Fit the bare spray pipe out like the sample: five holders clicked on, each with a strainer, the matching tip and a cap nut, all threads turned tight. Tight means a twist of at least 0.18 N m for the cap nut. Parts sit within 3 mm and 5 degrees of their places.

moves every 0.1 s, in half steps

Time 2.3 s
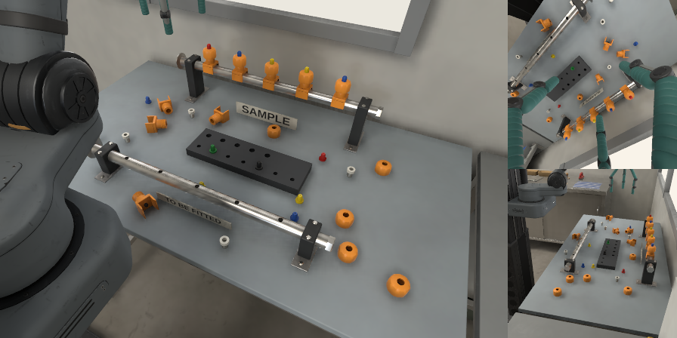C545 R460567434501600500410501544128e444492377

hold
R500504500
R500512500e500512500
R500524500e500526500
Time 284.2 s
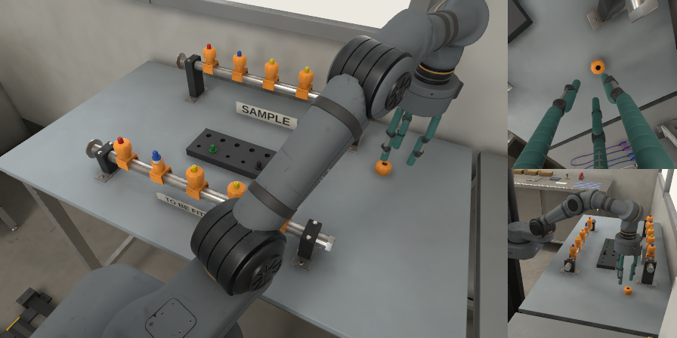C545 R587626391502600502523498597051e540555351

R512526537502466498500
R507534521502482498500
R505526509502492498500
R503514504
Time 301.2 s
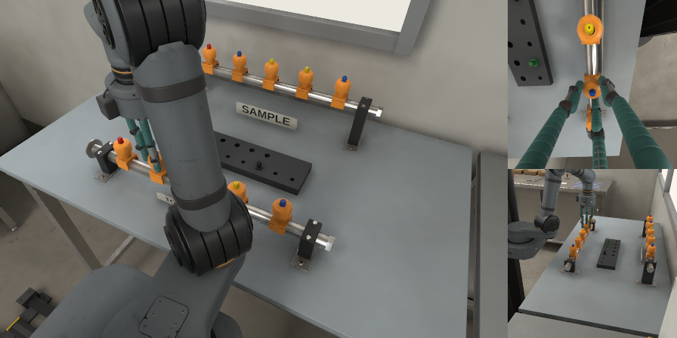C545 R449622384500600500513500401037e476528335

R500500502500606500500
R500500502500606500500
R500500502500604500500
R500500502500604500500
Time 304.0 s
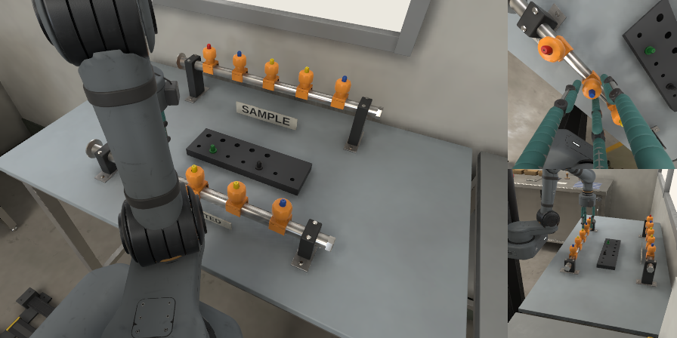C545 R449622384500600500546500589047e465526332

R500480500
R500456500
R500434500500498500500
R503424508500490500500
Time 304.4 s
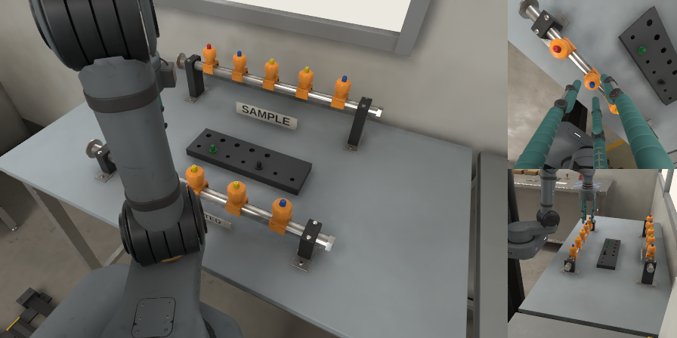C545 R450611384500600500544500590047e467526329

R509422517500478500522
R512420524500470500500
R514420526498468500500
R509430517498478498500
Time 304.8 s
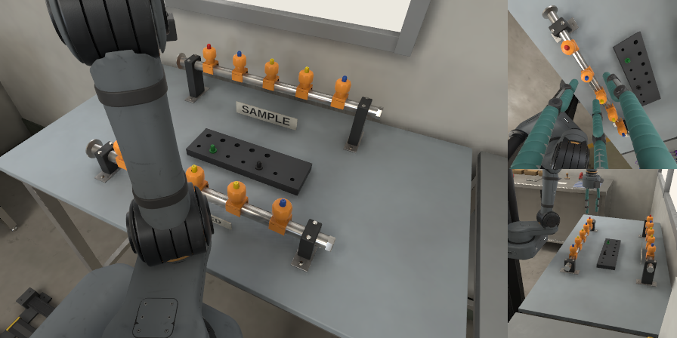C545 R452593389500600500525500597064e468526332

R503442510500490498500
R500460502500496500500
R500480500
hold
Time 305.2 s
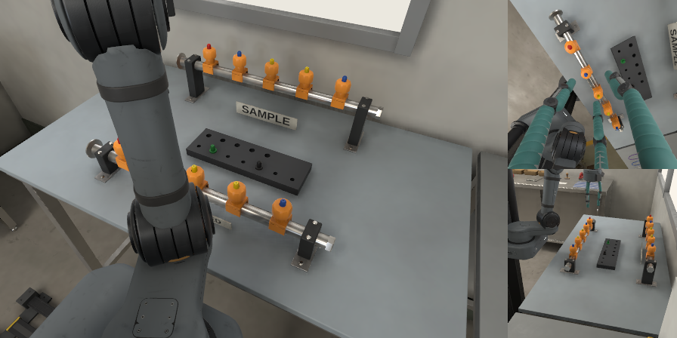C545 R453586389500600500523500597069e468527334

hold
hold
hold
hold
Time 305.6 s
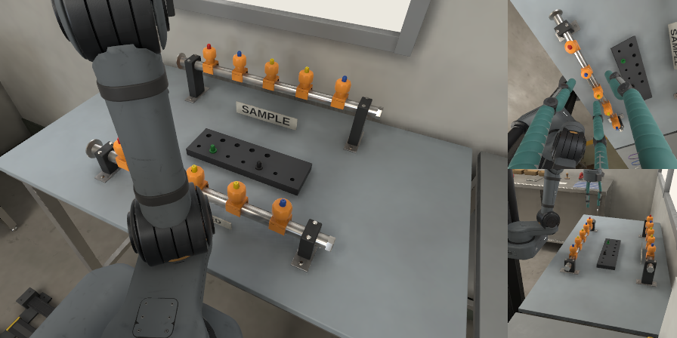C545 R452586389500600500522500597070e468527335

hold
hold
hold
hold
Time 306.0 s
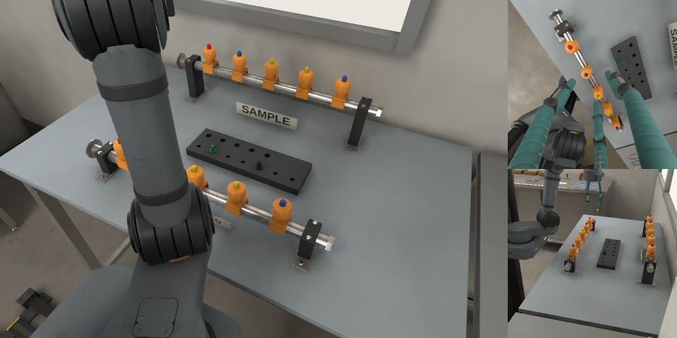C545 R452586389500600500522500597070e468527335

done
